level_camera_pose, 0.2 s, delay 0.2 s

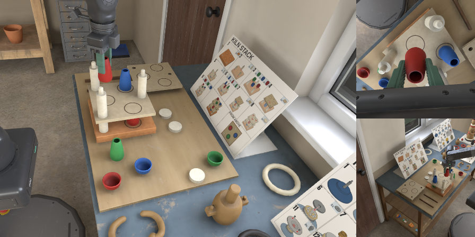R -171 477 753, 0 100 0, 24 0 97, 35. Base. Camera 724, 8 66 75, 99 -13 0
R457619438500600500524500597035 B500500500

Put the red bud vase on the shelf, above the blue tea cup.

R457637438499600500524500597029
